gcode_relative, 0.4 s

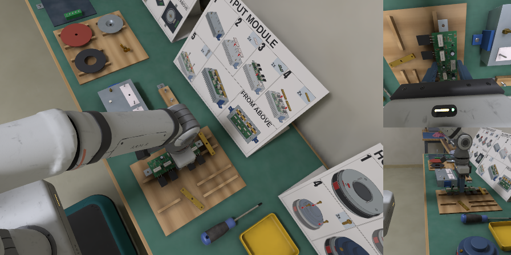R 523 30 888, 1 0 -100, -1 100 0, 49. Camera 389 -139 1581, 29 29 -91, 85 -51 11

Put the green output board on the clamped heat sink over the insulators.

G91 G1 X-12.6 Y36.7 Z43.1 A0.0 B-0.1 C22.7 S39.0
